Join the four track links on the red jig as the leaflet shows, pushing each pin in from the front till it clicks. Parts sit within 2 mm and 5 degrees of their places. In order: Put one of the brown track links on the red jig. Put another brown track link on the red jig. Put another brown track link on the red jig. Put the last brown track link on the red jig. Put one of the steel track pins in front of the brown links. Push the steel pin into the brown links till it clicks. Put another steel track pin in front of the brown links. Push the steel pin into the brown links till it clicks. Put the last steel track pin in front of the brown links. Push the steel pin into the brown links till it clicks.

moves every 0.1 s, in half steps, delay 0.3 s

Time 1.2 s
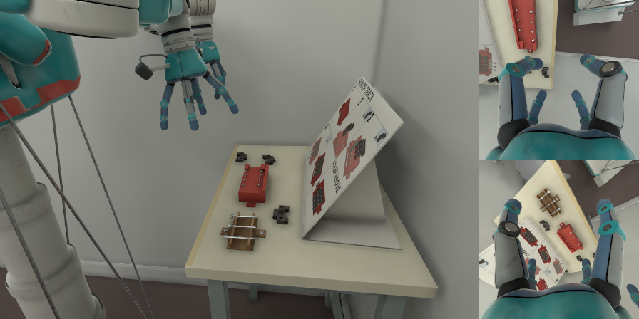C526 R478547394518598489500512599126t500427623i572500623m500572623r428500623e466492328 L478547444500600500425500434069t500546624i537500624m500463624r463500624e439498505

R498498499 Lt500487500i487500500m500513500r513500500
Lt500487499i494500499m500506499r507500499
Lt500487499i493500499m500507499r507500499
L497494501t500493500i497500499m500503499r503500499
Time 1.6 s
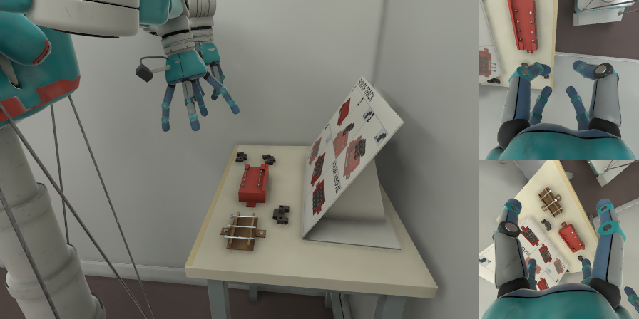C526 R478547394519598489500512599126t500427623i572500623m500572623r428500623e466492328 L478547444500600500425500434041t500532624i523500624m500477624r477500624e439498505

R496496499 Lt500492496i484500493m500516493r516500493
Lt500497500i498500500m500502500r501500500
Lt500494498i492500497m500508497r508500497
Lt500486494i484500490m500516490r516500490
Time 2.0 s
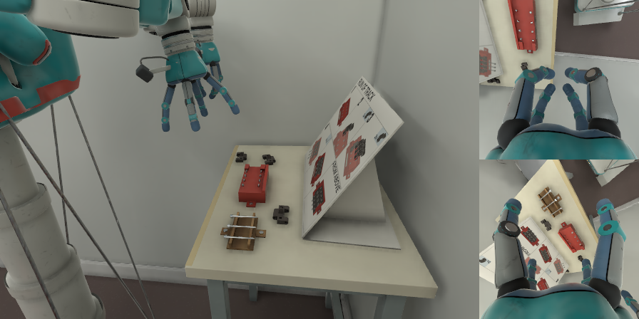C526 R478547394519598489500511599126t500427623i572500623m500572623r428500623e466492328 L478546445500600500425500434022t500520623i516500622m500484622r485500622e439498505

Lt500501501i501500501m500499501r499500501 B500500499
Lt500495497i493500496m500507496r507500496 B501500492
Lt500506504i510500505m500491504r490500505 B502500479
L499498497 B503500464
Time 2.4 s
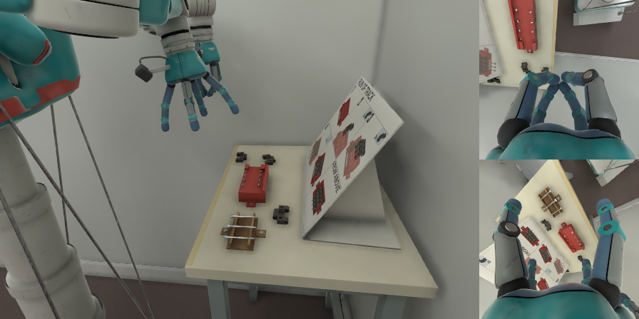C526 R478547394519598489500511599126t500427623i572500623m500572623r428500623e466492327 L478546445500600500425500434004t500510619i506500618m500493619r494500618e439498505

B504498452
R501498498 Lm500496502 B505497443
L503498499 B506495436
L501498498 B507493431
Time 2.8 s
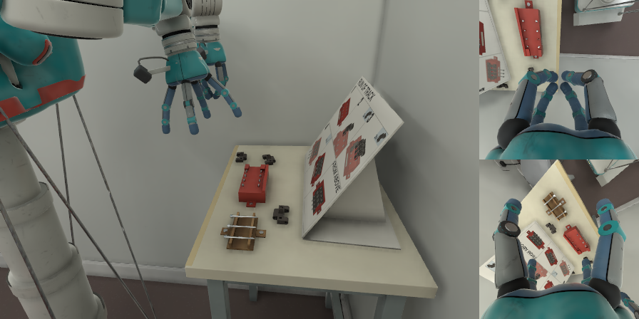C526 R480547386518598487510511599126t500427623i572500623m500572623r428500623e462492321 L485546436500600500419500441017t500516623i514500622m500485622r486500623e452498500

B507491433
R498498499 B506489438
B506486443
B506483446
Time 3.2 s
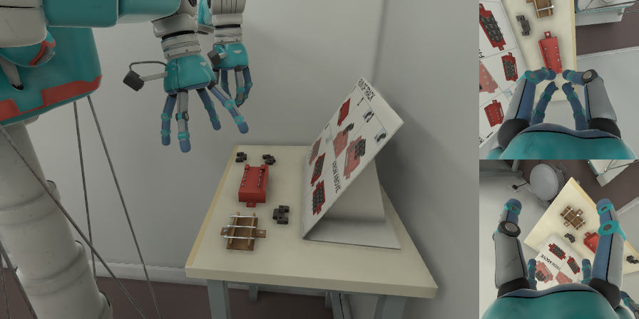C526 R482547365514598483531511594126t500427623i572500623m500572623r428500623e450492306 L498546413500600500408500461019t500516623i516500623m500484623r484500623e480498483

B506481455
B505480463
B505478475
B504477483
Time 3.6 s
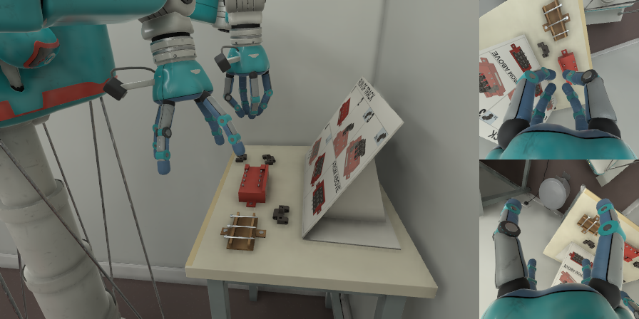C526 R481547349511598481547511587126t500427623i572500623m500572623r428500623e439492296 L505546393500600500403500478019t500516623i516500623m500484623r484500623e500498465

B503476490
B500476481
B497476462
B494476439
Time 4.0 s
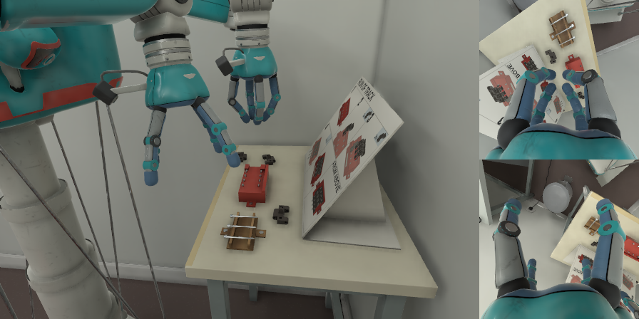C526 R480547345511598481551511585126t500427623i572500623m500572623r428500623e436492294 L506546388500600500402500482019t500516623i516500623m500484623r484500623e504498461

L496496499 B491476424
R499498497 B490475412
R499498497 L499498497 B490474407
B491472410
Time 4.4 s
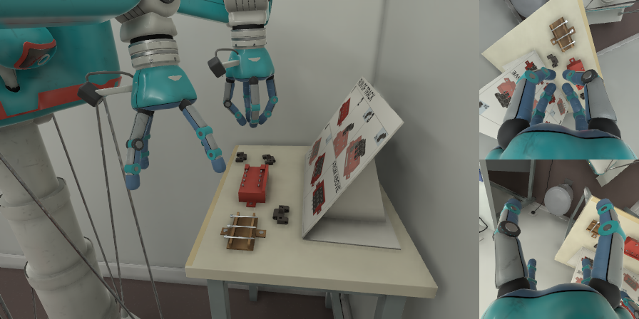C526 R474547340509598480558511580126t500427623i572500623m500572623r428500623e425492293 L503546381500600500400500491019t500516623i516500623m500484623r484500623e508498453

B492471419
B495469434
L501498504 B498467452
R500498500
